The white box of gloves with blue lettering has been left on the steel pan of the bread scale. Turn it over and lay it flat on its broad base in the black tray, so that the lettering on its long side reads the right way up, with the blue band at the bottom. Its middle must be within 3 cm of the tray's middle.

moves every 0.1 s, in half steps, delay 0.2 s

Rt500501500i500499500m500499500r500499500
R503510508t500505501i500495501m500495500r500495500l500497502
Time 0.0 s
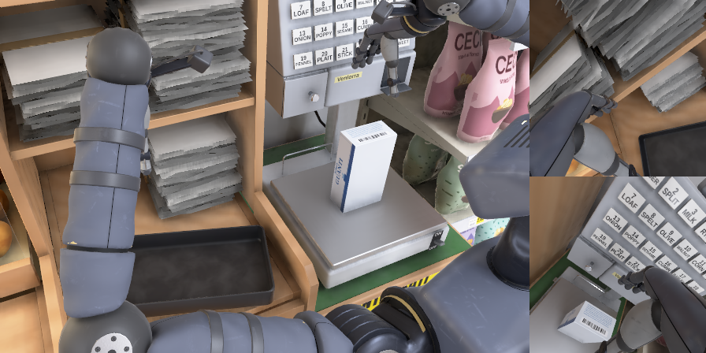C540 R559608457500600500458500591096t515488623i521606624m504606625r487607622l472604602e645589443 L456610404500600500542500409096t515512623i521394624m504394625r487393622l472396602e462615323

R508526516i500494501
R512548526t500505501m500495500r500495500l500497502
R514566531t500506501i500497500m500499500l500497501
R512576527t500512502i500495501m500498500
R508580521t500499500i500501500e523532521
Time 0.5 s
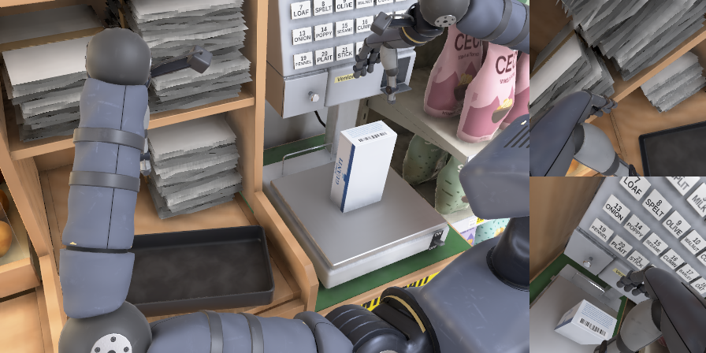C540 R561618462500600500458500591090t515495624i521598625m504601625r488600622l472600605e649594448 L456610404500600500542500409096t515512623i521394624m504394625r487393622l472396602e462615323

R506576515t500496499i500502500e519526516
R505568509
R504554505
R501540504
R501524502
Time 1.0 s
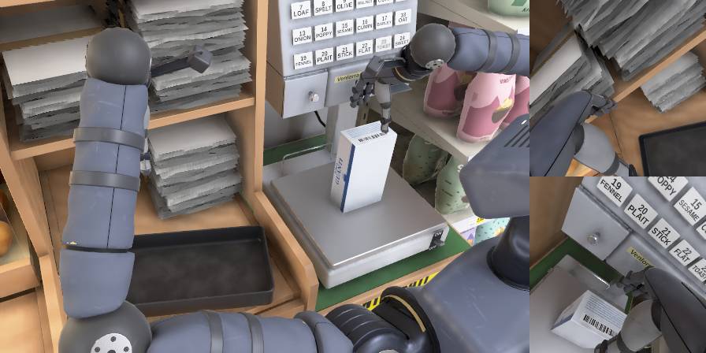C540 R563637466500600500458500591089t515495624i521599626m504599625r488600622l472599605e653602453 L456610404500600500542500409096t515512623i521394624m504394625r487393622l472396602e462615323

hold
hold
hold
hold
R503520501t500506500i500496500m500495500r500495500l501485505 L507496495504502492500
R505542502l501483505 L514492491506504483500
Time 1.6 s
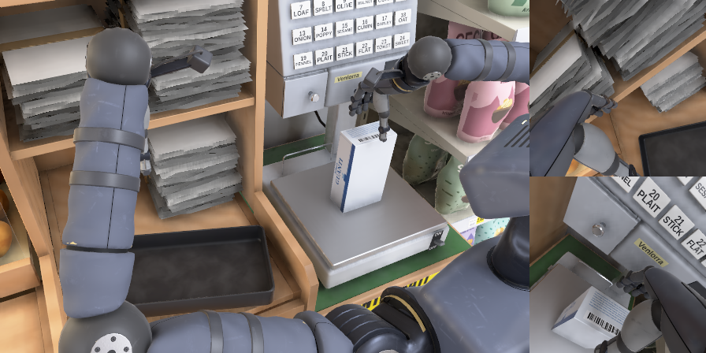C540 R563640466500600500458500591090t515495624i521599626m504599625r488600622l472599605e653603453 L456610404500600500542500409096t515512623i521394624m504394625r487393622l472396602e462615323

R505558502t500506500i500496500m500495500r500495500 L520488486510506475500
R503562501t500506500i500496500m500495500r500495500l500494500e503520509 L526486484512508468500
R500550500t500506500i500496500m500495500r500495500l500496500 L528490483511508466500
R500534500t500505500i500496500m500495500r500495500l500502500 L528490483512508468500
R500518500t500505500i500496500m500495500r500495500 L525492487510508471500
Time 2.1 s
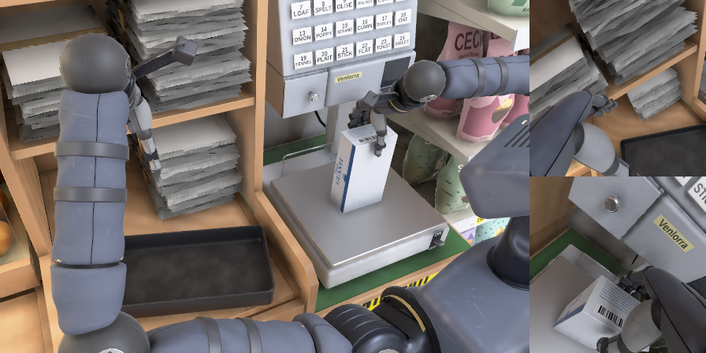C540 R564654467500600500458500591072t515505624i521592626m504591625r488591622l473581609e655608456 L462607401525597508536498407096t515512623i521394624m504394625r487393622l472396602e461619320

Rt500505500i500496500m500495500r500495500 L524494489509506473500
R502500499t500505500i500496500m500495500r500495500 L518496491507504478500
Rt500505500i500496500m500495500r500495500 L512498493505504485500
Rt500504500i500496500m500499500r500495500
Rt500499500i500496500m500501500r500495500
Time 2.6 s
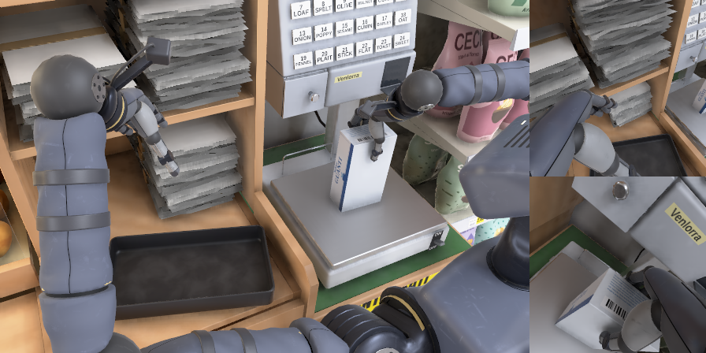C540 R564657467500600500458500591059t515512624i521586626m504584625r488583622l473584609e655610457 L469605398546588514531499405096t515512623i521394624m504394625r487393622l472396602e460624317

Rt500503500i500499500m500499500r500499500l500501500
Rt500511499i500497499m500497499r500499500
Rt500519498i500493500m500495500r500499500
Rt500519497i500491499m500495499r500498500 Lt500503499i500496498m500498499
Rt500519497i500489499m500493499r500497499 Lt500511495i500486493m500492496r500495498l500498499
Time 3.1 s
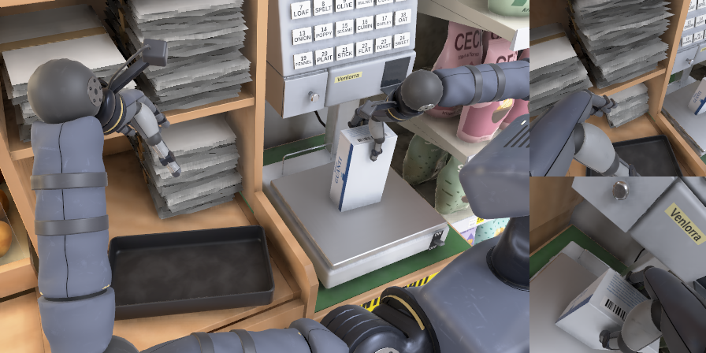C540 R564657467500600500458500591056t516514624i521584625m504583625r488582622l473585609e655610457 L469605398547587514530499405096t515512623i521394624m504394625r487393622l472396602e460624317

Rm500492499 Lt500518489i500481488m500485491r500489494l499493495
Lt500519487i500481487m500485489r500481487l498485488
Rr500497500 L502500499t502513488i500487488m500485488l498484485
Lr500492493l499489489
Lt500503497m500494495r500494494
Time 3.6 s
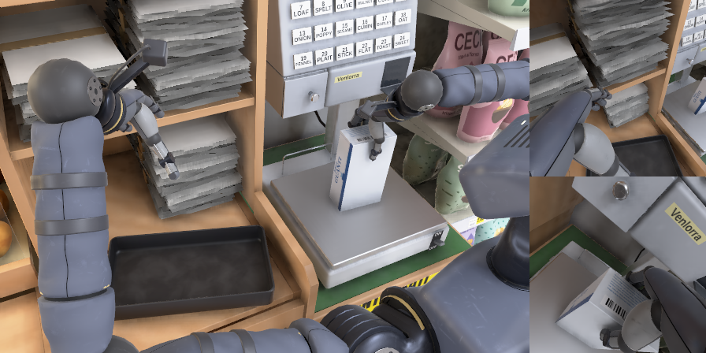C540 R564657467500600500458500591054t516514624i521584625m504583625r487582621l473585609e655610457 L469605398547587513530499405096t516534610i521373611m504376613r487375610l470382592e460624317

Lt498501499l499496496
R500496500 Lt498497503i500506504m500505504r500505504l501502502
R500476494501498502500 L502498499501500497500t499495504i500506505m500505504r500504504
R499452485501492504500 L505496496502500493500t500496504i500505504m500505504r500504504
R493428470504484505500 L508494493503502490500t500496504i500504504m500504504r500503503
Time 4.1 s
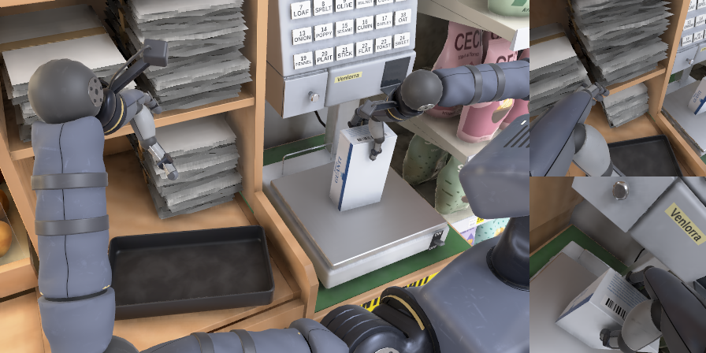C540 R563655466500600500458500591054t516514624i521584625m504583625r487582622l473585609e655609456 L469605398547587514530499405096t515534609i521375611m504374612r487375609l471381590e460625317

R486416456505478509500e506470483 L509494490504504488500t500497503
R477418449506472511500e505472483 L512496491506504487500t500497502m500503502
R472428447507470512500e500480487 L512498493506502487500t500499500i500503501m500501500
R468436443507468512500t498518497e495484491 L513500495504502488500t500494503i500505502m500503501
R466440442507468512500e491484493 L514500497504504488500t500500499i500501500m500501500
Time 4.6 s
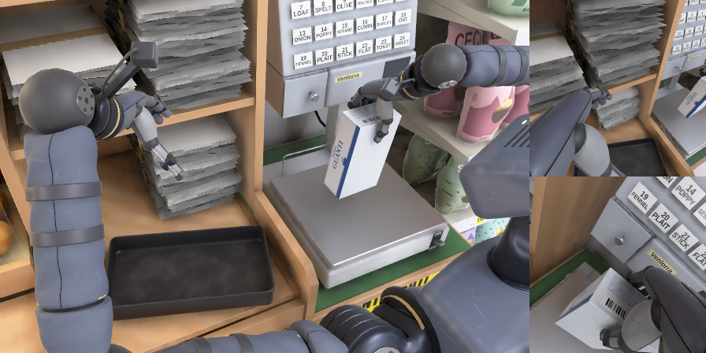C540 R558635455491599504439491579054t516514624i521584625m504583625r487582622l473585609e656603452 L472604396557581516528499404096t515529613i521379615m504379615r487378612l472382591e460627315

R463446441507468512500e485486495 L514502497506504487500t500496502i500502501m500501500
R460448438507468512500e479488495 L514504497506502487500t500491504i500505502m500502501
R457450437507468512500e475490496 L513506500503502486500t500488506i500507503m500503501
R456454438507468512500e471490498 L513506500503504486500m500503501
R454458438505468513500e467490497 L513506500504504488500t500495502
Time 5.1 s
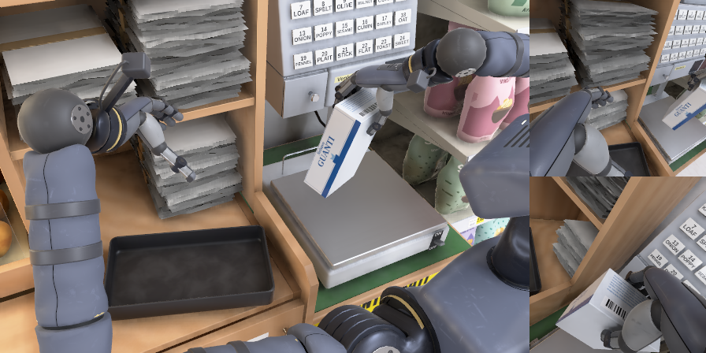C540 R546618436477597506418477553054t514514624i521583625m504583625r487582622l473585609e651599451 L477605396568571517525500403096t515517619i521387618m504382617r487378612l472382591e460631313

R451460437506468515500 L515506499504502488500t500512494i500491496m500496499
R449464438507468514500t501519497 L515508499506502487500
R447466438507468512500 L513508500506504487500
R445470437507468512500 L511508500504504488500
R443474438505470513500e449498495 L513508500504502488500
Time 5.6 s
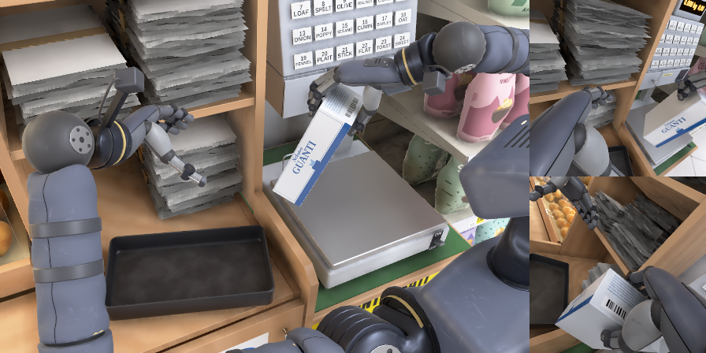C540 R532609421465594503410465527054t515514624i521583625m504582625r487582622l473585609e639597450 L480606396576563518522502402096t515526614i521379615m504379616r487378612l472382591e460636310

R442478441506470515500e447500494 L513508501504502488500
R442480441507468514500e443506496 L513508501506502487500
R444484446507472512500e442508494 L513508500504504488500
R447490454503478509500e445508490 L508506499503502490500
R457494465503484508500e456506491 L507504502504502492500
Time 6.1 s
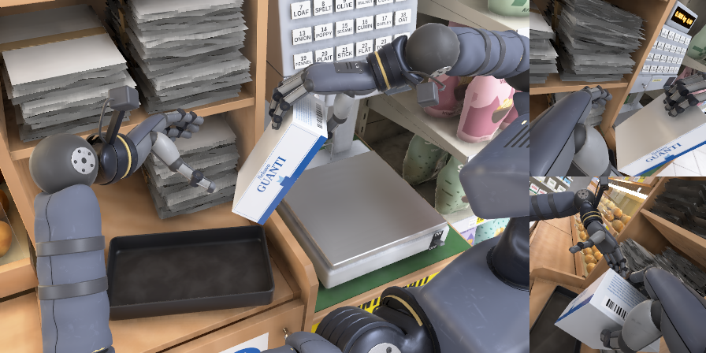C540 R516603404454589497411454498054t515514624i521583625m504582625r487582622l473585609e623597449 L484608396583553518519503402096t515527614i521379614m504379616r487378612l472382591e461641307

R470496477502490506500e470504494 L507504502502502495500
R488496490
hold
R503498501
hold
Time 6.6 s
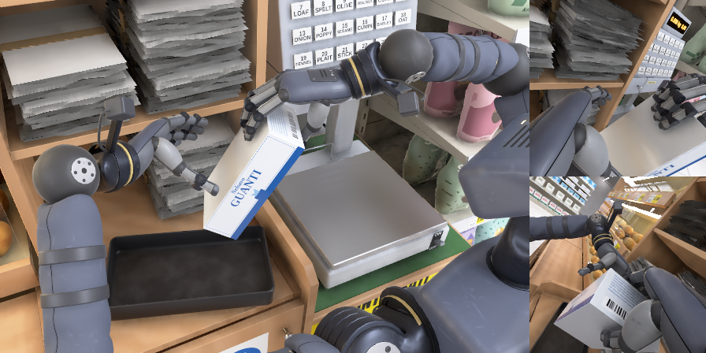C540 R508602398452587495413451490054t515514624i521583625m504582625r487582622l473585609e616598447 L485609396585549518519504402096t515527614i521379614m504379616r487378612l472382591e461642306

L502500499
L516508503497502499500
L533518507497504499500
L543524507496506500500
L547524506496506500500
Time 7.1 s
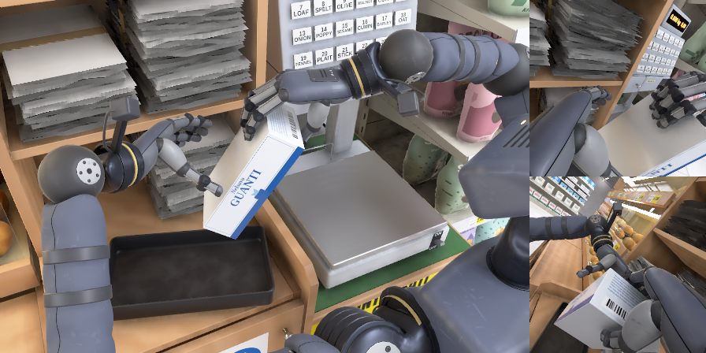C540 R508602398452587495413451490054t515514624i521583625m504582625r487582622l473585609e616598447 L490612397586549516516503401096t515527614i521379614m504379616r487378612l472382591e461643306

L538520505
L527514503498502501500
L515508499
L504502499500502500500
L500500500
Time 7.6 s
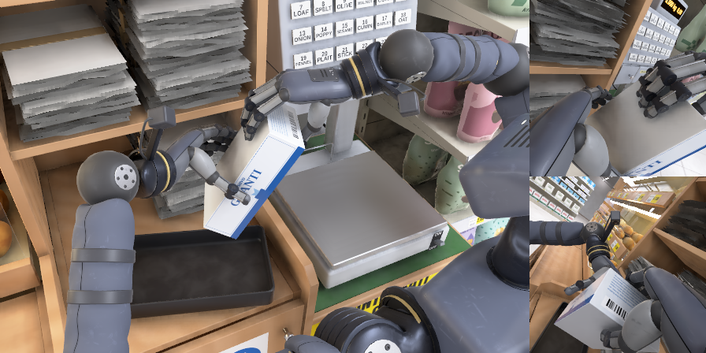C540 R508602398452587495413451490054t515514624i521583625m504582625r487582622l473585609e616598447 L497616398586549512514500401096t515527614i521379614m504379616r487378612l472382591e462644305

hold
Lt500497502i500504503m500504503r500505503l500503503
Lt500495503r500506504l500504504
Li500505503m500505503r500506504l500504504
Li500505503m500505503r500505503l500505504
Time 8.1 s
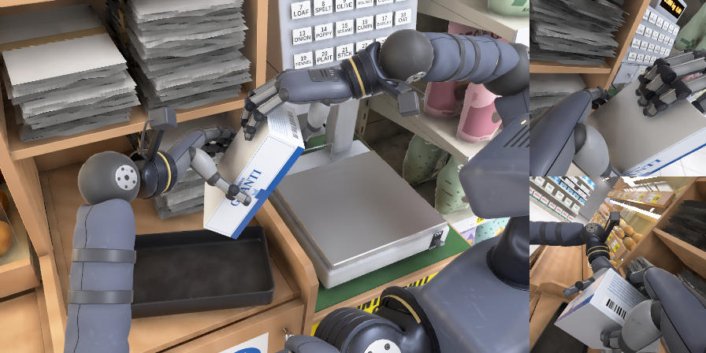C540 R508602398452587495413451490054t515514624i521583625m504582625r487582622l473585609e616598447 L497616398586549512513500401096t515524616i521382617m504382618r488382615l472384594e462644305

Li500504503m500504503r500505503l500505504
Lt500499501i500498499m500504503r500505503l500505503
Lt500497502m500504503r500504503l500504503
Lt500497502m500505503r500505503l500505503
Lt500496502m500505503r500506502l500505503
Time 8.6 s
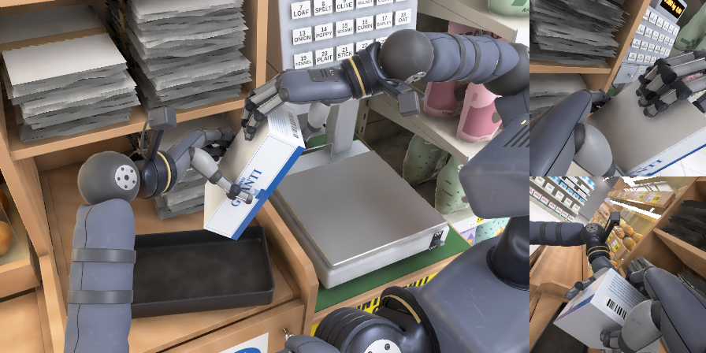C540 R508602398452587495413451490054t515514624i521583625m504582625r487581622l473585609e616598447 L497616398586549512513500401096t515521618i521384618m504388623r488389620l472392599e462644305

Lt501500500m500506502r500501500
Lm500506501l500498499
Lt500495502i500502501m500501500r501500500
Lt499487504i500505502m500503500r500501500
Lt499482505i500508504m500505501r500502501l500501500
Lt500484504i500507503m500508501r500503501
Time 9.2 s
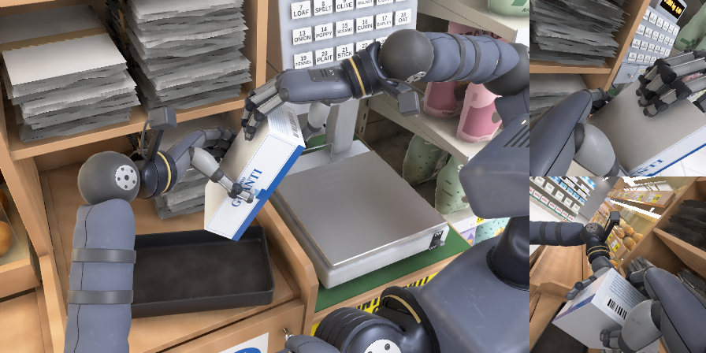C540 R508602398452587495413451490054t516514624i521583625m504582625r487581622l473585609e616598447 L497616398586549512513501401096t515518620i521384618m504392625r488391621l471393600e462644305

Lt500487503m500510501r500505502
Lt500488503r500506502l500499500
hold
Lr500507502
R501500497t500515498i500493500m500495499r501498500 Ll500502501
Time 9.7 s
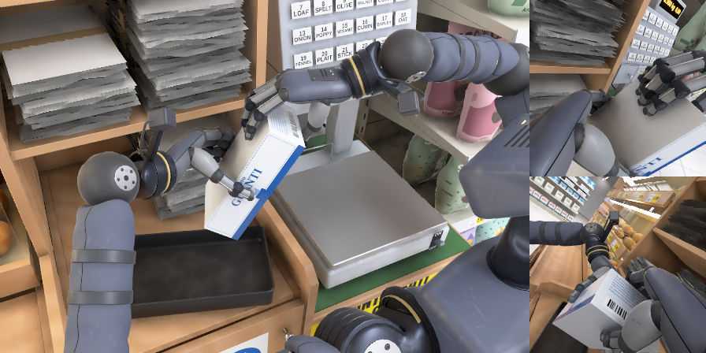C540 R508602399452587495413451490054t515514624i521583625m504582625r487581622l473585609e616598447 L497616398586549512513501401096t515513622i521387619m504392625r488391621l471393600e462644305

Rt500505500i500498500m500498500r500499500
R499502498t500499500i500501500m500501500r500501500l500501500 L501502502
R499504498t500499500i500502500m500502500r500502500l500502500 L501504502t499489502i500505502m501510502l500499500
R499504498t501498500i500504500m500504500r500504500l500503500 L500502500
R500504500t501497500i500504500m500505500r500505500l500504500 L500502500
R503500501t501488500i500511500m500511500r500512500l500509497 Lt499491502m501511501l501501501
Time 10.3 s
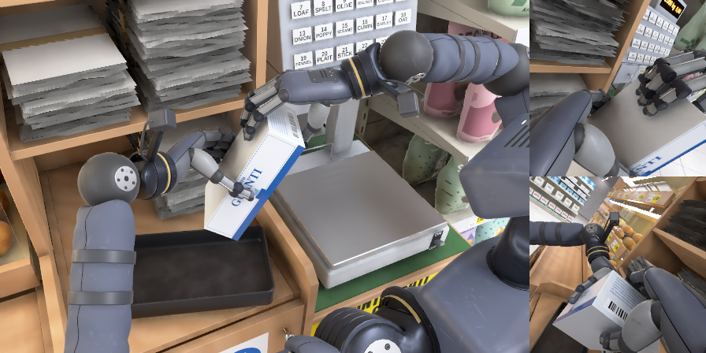C540 R508603398451587495413451490059t515510624i521585625m504584626r487583622l473587609e616598447 L497617398586549512513501401096t515511622i520387619m504392625r487391621l471394601e462644305

R511480502t500479499i500516500m500518500r500517500l500511495 L500500500
R525458504t500484499i500511500r500513500l500509496 L498500501
R541436506i500506499r500509500l499507496 L485502501499500509500t498491501l500502501
R552424508t500499500l499506497 L474504503500500517500
R563428515e544482497 L460514506501498525500
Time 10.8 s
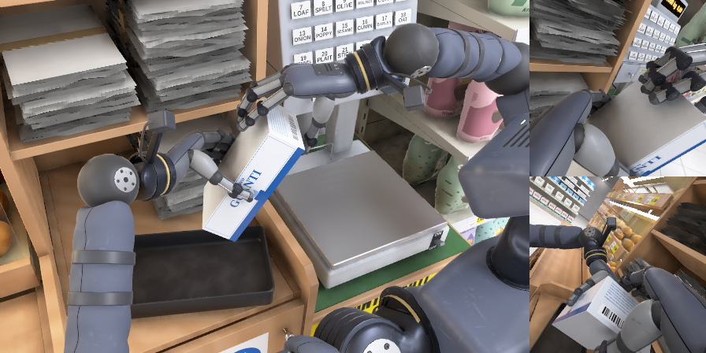C540 R512597399451587495413451490096t515490624i521602625m504603626r487601622l473598606e619596447 L496617398586550511513500401096t515511622i521388620m503392625r487392621l472395602e461643305

R573442524e553490504 L452526509500498534500r501507502l499498499
R585464533e562506518 L454534508499500537500
R589488539e570520527 L460540508499500537500
R591508543e575532530 L467546508499500537500t497493501l499501501
R586518543e574540528 L472550506501500536500
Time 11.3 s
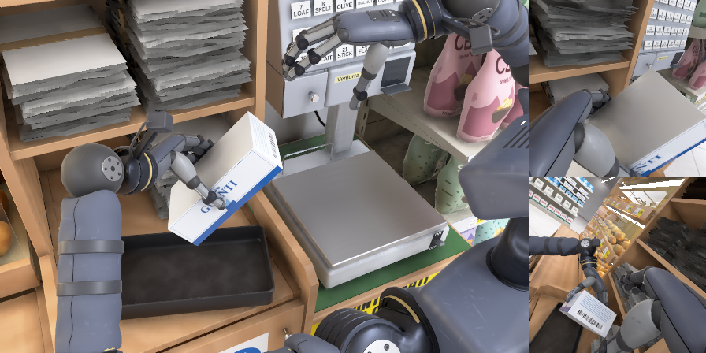C540 R531582405451587495414451490096t515490624i521604625m504604626r487605622l472603603e634596450 L484625400568572512513504401096t515510622i520388620m503392625r487392621l472394601e461641307

R576522538e569540524 L475554503501500536500
R565522531 L479558501501500536500
R548518525 L484560502501500536500
R532512518 L488560502499500537500
R516508509 L490560502499498537500
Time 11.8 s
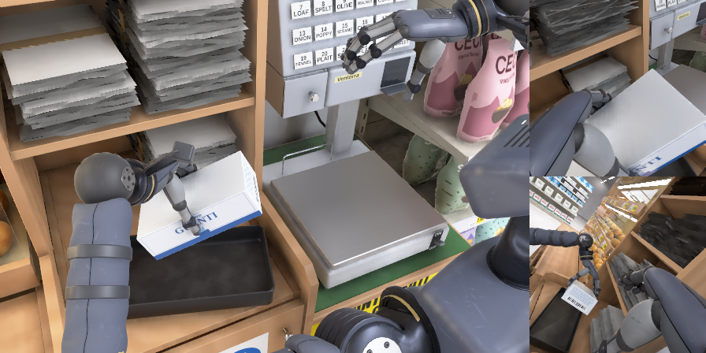C540 R552587416451587495414451490096t515490624i521604625m504604626r487605622l472603603e652606456 L475641401540591512511508401096t515511622i521388620m504393625r487392621l471395602e462645305

L494560502500498534500
L496556501500500530500
L497548499500500528500e507520491
L500536500499500522500
L501522502501500515500
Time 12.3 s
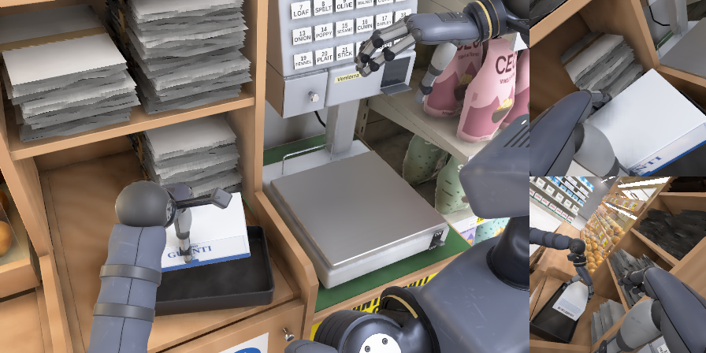C540 R555589417451587495413451490096t515490624i521604625m504604626r487605622l472603603e654608456 L472659402509599511509510401096t515511622i521388620m504393625r487392621l471395602e464649301

L500510500
L501502497499500503500
hold
hold
L501498502
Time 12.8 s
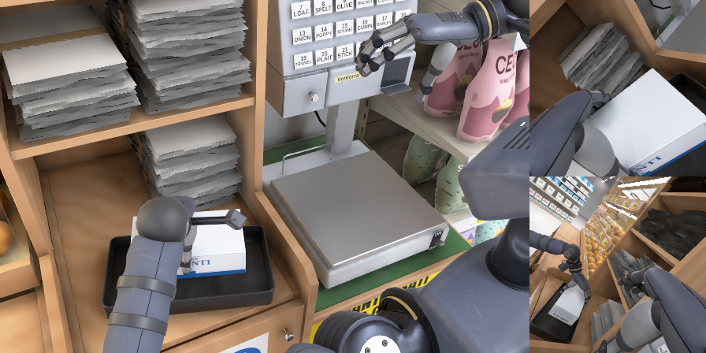C540 R555589417451587495413451490096t515490624i521604625m504604626r487605622l472603603e653608456 L472663402499599511508511401096t515511622i521388620m504393625r487392621l471395602e464650300

hold
L499504498502500499500
L496514495m501511501r501508502l501501500
L496528495501500497500
L499538498
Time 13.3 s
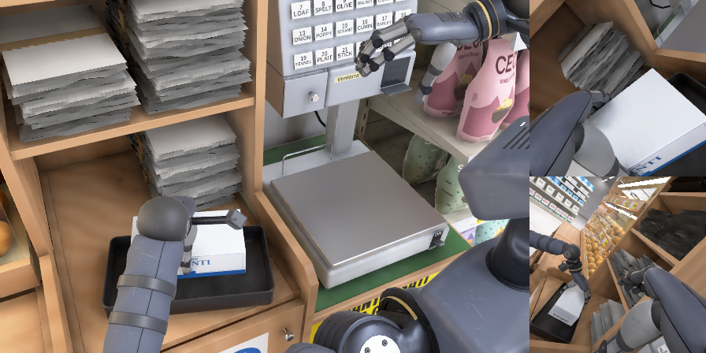C540 R555589417451587495413451490096t515490624i521604625m504604626r487605622l472603603e653608456 L471664402499599512508512401096t515511622i521388620m504393625r487392621l471395602e465651299

L499544498502498499500r501507502l500498499
L500544500e511522483
L502538499
L502526499
R502500499 L502518499
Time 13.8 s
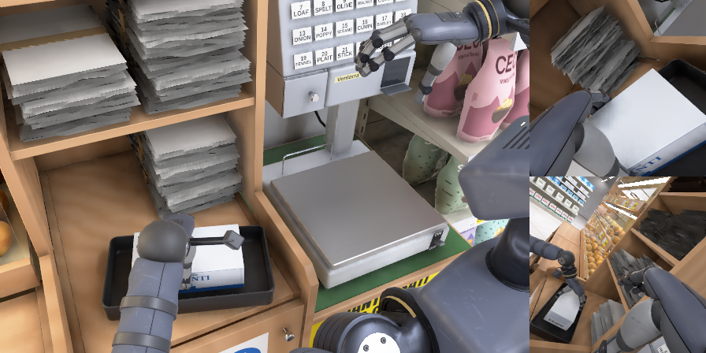C540 R555588417451587495413451490096t515490624i521604625m504604626r487605622l472603603e654608456 L471676401500599513509513401096t515511622i521388620m504393625r488393621l472394601e467656295

L500508500
L500506500
hold
hold
Lt499496501i500502501m501505501r500504501
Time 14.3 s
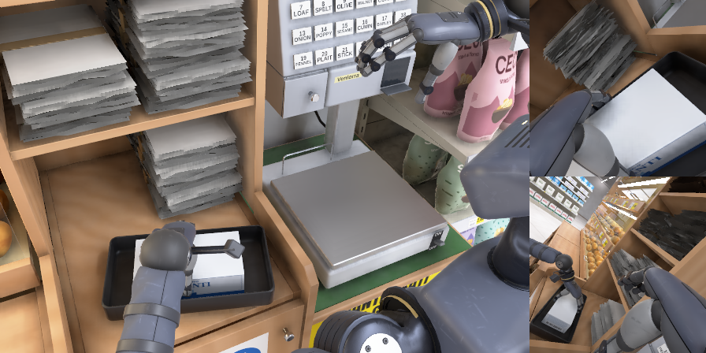C540 R556588417451587495413451490096t515490624i521604625m504604626r487605622l472603603e654608456 L471679401500599512509512401096t515511622i521388620m504393625r488393621l472394601e467656295

L500508500t499500500i500500501m500501500r500500501
Lt500502499i500499499m500499499r500498499l500498499
Lt500502498i500498498m500497498r500498498l500497498
L500504500t499503498i500497497m500497498r500497498l500496497
L500494500t502506498i500494496m500491494r500493495l500495496
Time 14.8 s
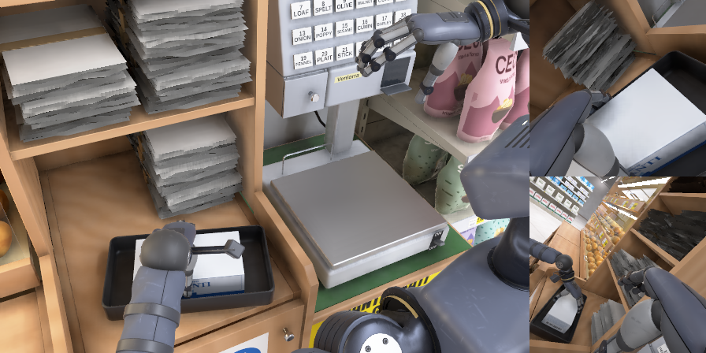C540 R556588417451587495413451490096t515490624i521604625m504604626r487605622l472603603e654608456 L471679401500599513509512401096t515514620i521386618m504390624r487390620l472392600e467656295

L499472498t499508497i500494496r500492495l500495496
L499448498t498506497i500498499r500495497
L500422494t497503498i500502502m500499499r500498499l500497497
L497406491t501501499i500503503
L494408483
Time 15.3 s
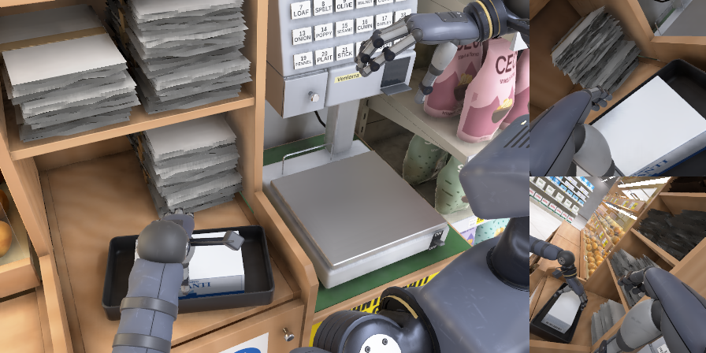C540 R555588417451587495413451490096t515490624i521604625m504604626r487605622l472603603e654608456 L471668401500599513509513401096t513523616i521381615m504382618r487382615l472387596e466654297

L492424477
L492446477
L492466479
L495484487
hold
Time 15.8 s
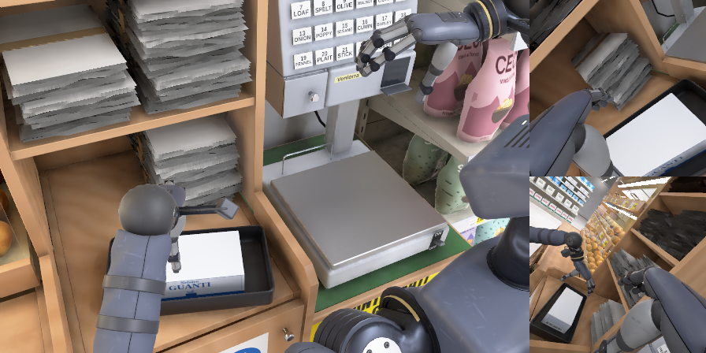C540 R555588417451587495413451490096t515490624i521604625m504604626r487605622l472603603e654608456 L469650395500599513509513401096t515523616i521383617m504382618r487382615l473388597e464650300

hold
hold
hold
hold
hold
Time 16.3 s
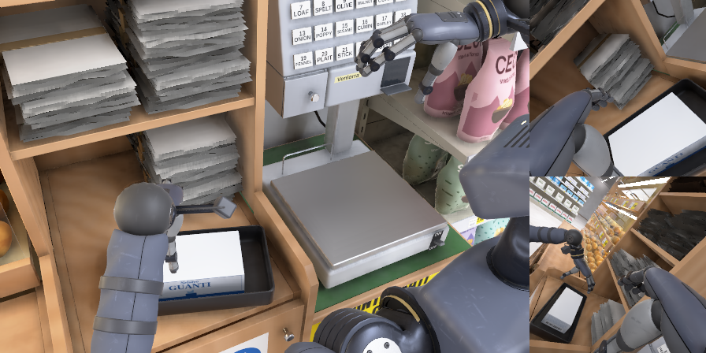C540 R555588417451587495413451490096t515490624i521604625m504604626r487605622l472603603e654608456 L468650395500599513509513401096t515523616i521383617m504382618r487382615l473388597e464650299

hold
hold
hold
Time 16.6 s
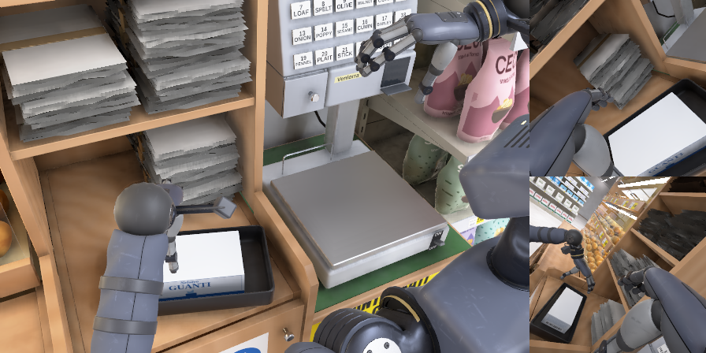C540 R555588417451587495413451490096t515490624i521604625m504604626r487605622l472603603e654608456 L468650395500599513509513401096t515523616i521383617m504382618r487382615l473388597e464650299

hold
hold
hold
hold
hold
hold
hold
hold
Ll499497498
done
